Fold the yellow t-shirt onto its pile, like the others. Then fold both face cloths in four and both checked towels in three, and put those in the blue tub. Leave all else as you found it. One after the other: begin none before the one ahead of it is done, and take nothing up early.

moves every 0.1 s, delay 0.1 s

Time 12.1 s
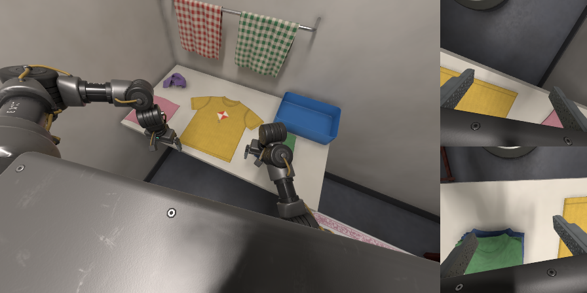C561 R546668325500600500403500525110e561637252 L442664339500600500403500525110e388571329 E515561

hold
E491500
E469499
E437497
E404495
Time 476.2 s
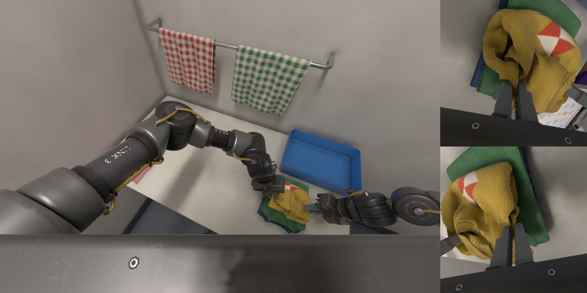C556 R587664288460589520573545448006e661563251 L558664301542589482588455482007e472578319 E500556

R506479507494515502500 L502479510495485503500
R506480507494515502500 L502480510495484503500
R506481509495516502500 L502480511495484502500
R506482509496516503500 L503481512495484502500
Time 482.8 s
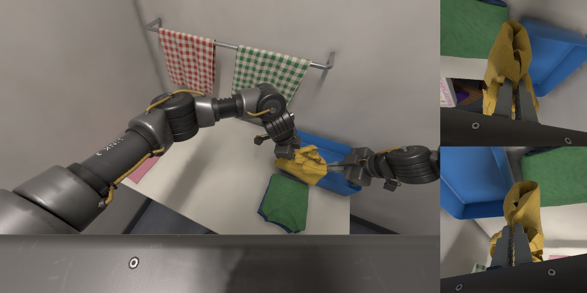C556 R600635317468586539455523414005e662553247 L571635330551586502533479592006e476572320 E500556

R498523498500498499500 L500523497500502500500
R497523497500498499500 L499523495500502500500
R496521495500497499500 L498521495501503501500
R496516492501492498500 L496516493502508501500
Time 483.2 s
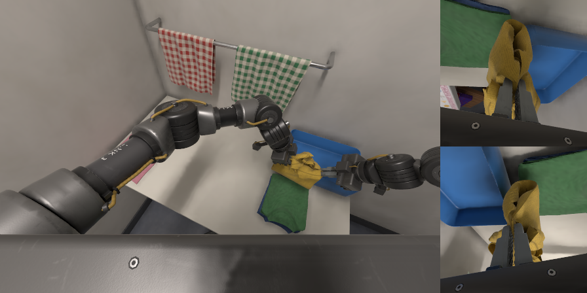C556 R599645316467586538459523412005e661557250 L571645328550587500537479590006e476577318 E500556

R496511490502488498500 L495511490503512501500
R495507488502485497500 L494507488504514501500e498497502
R494506486501484496500 L493505486504516501500e498495503
R493505485501484496500 L492506485504516501500
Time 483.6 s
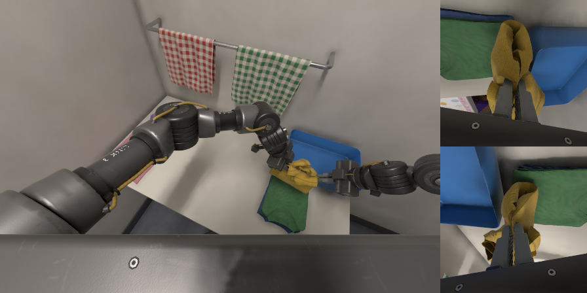C556 R597649311463587533479527406005e661558250 L569649323549587494555474580006e475577318 E500556

R492506485502484496500 L492506485504516501500
R493507485503484497500 L493506487504516500500
R494508486503484497500 L493508487504516500500
R495508486503484497500 L493509487504516500500
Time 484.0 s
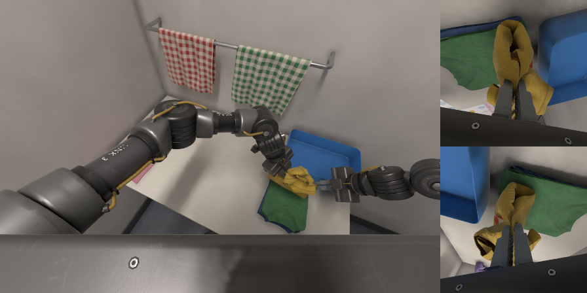C556 R594652305460588528503531405005e661559250 L566652317546588489572470563006e474577319 E500556

R494509486503484497500 L492509486504516499500
R494510486503484497500e500501504 L492509487504516499500
R494510486503484497500 L492510488504516500500
R495509487503484497500 L493510488504516499500
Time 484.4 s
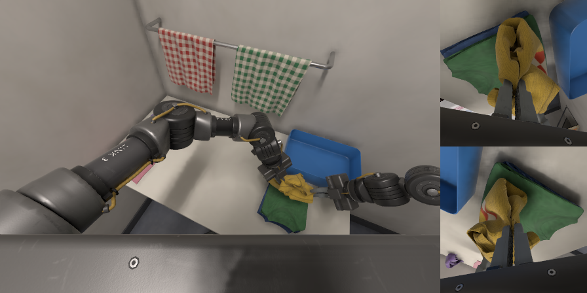C556 R591656299458588522526536410005e661560251 L563656311544588483584466542006e474578319 E500556

R496511486503483498500 L493510488504517499500
R496511487503484498500 L493510488504517499500
R496510488504484498500 L493510489504516499500
R496511488503484498500 L493511489503516499500
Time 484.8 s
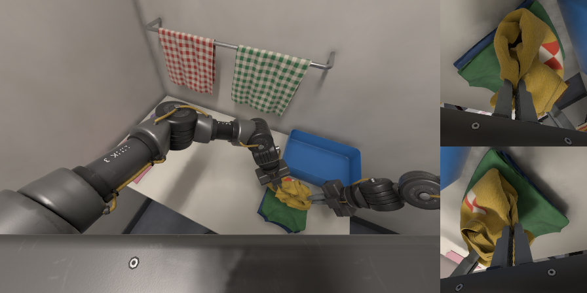C556 R589661294455588517548539422005e660562253 L561661306541588477591462518006e474579318 E500556

R497511487503484498500 L493511490503516499500
R497512488503483498500 L493512491504516499500
R497513489503483498500 L493513492504516499500
R498514489503484498500 L493514492503516499500
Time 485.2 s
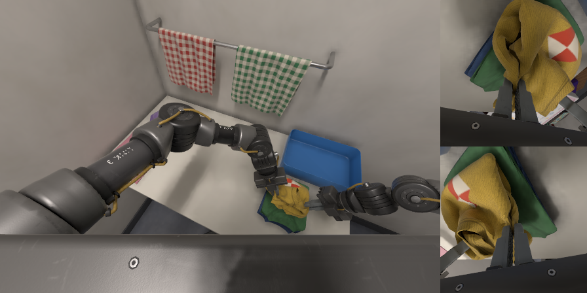C556 R587666289453588510566542438005e659565255 L559666301538588472591459494006e476580317 E500556

R500515490504484498500 L493515493503516498500
R500515491503484498500 L494515495503516498500
R500514493503486498500 L494514496503514499500
R501512494502489498500 L495512498503510499500
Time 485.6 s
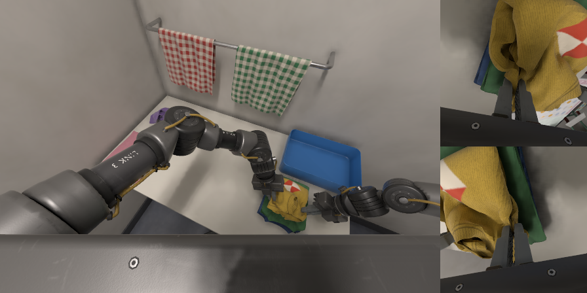C556 R586672286453588505578545456005e658569258 L557672298534588467586456473006e478581315 E500556

R502509495501492499500 L495509499502507500500
R502505496 L496505500501504501500
L497502502501502501500
R503501498499499498500
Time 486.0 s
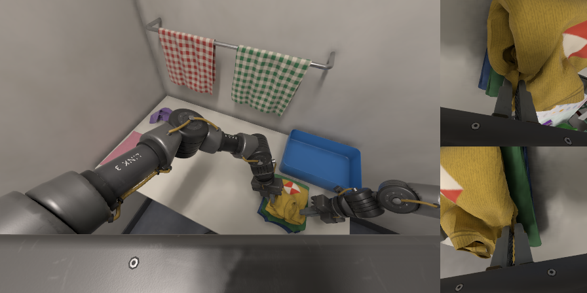C556 R585674285452588503580546462005e658570259 L557674297533588466583455467006e480582315 E500556

R503501498
hold
R503501498499499498523 L497501502501500502522
R504501497 L496501503
R505501497 L495501503
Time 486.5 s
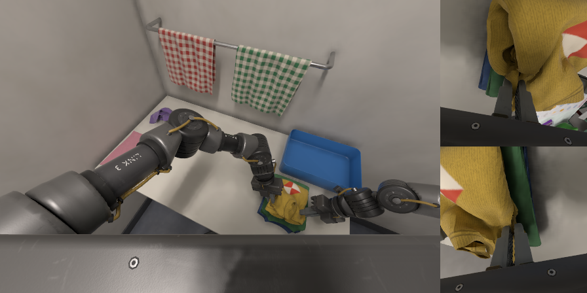C556 R585674285452588503581545462005e658570259 L557674297533588466583456466006e480582315 E500556

R505501498 L495500503
R503500500500500500500 L497499501
R502499499 L498500501
R502499499 L498500501
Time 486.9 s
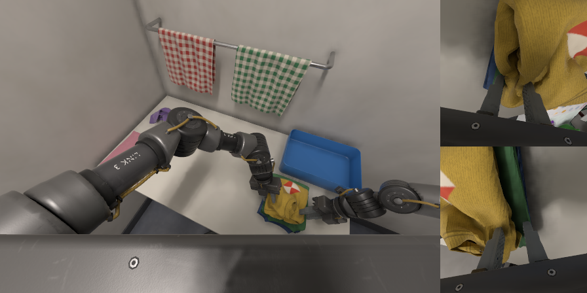C556 R587674284453588502581544462028e658569258 L555674299532589466584457466028e479581315 E500556

R503499499 L497500501
L497499501
R501500499
hold
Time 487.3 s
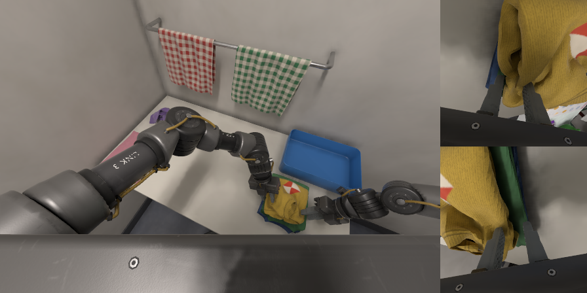C556 R588674284453588502581544462028e658569257 L554674299532589466584457466028e478581316 E500556

hold
hold
R502500499500500498500 L497501501501500501500
R504501498500501496500 L493502502502500502500
R507501496499501495500 L490502504503499503500e499493503
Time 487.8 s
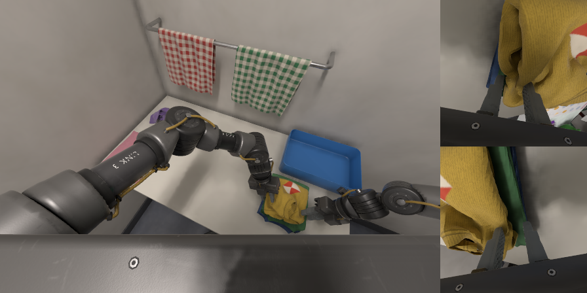C556 R589674283455589502582543462028e658569257 L553674299531589467584458466028e477581316 E500556

R510501494499501494500 L487501504504499504500e498492504
R513499494501501494500 L485500505505499504500
R514498493502501494500 L484498506505499502500
R513495494503502496500 L486495506505498500500
